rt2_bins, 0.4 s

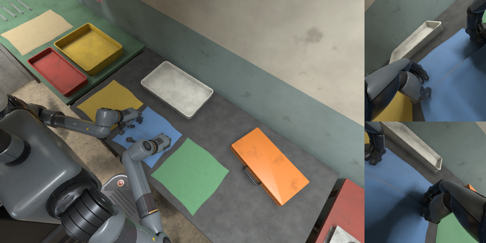R 411 -95 15, 1 0 -100, 100 0 1, 12, tips 18 37 120, 25 67 124, 6 65 122, -13 41 61. L 411 94 16, 1 -1 -100, -100 -1 -1, 20, tips 18 -33 122, 26 -70 124, 6 -68 123, -13 -40 64. Base. Camera 194 -430 977, 36 32 -88, 67 -74 0

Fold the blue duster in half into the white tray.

0 128 128 129 128 128 128 228 128 129 128 128 127 129 128 126 129 128 128 125 129 128 129 128 127 128 148 128 128 128 128 126 128 128 128 128 128 128 128 128 128 128
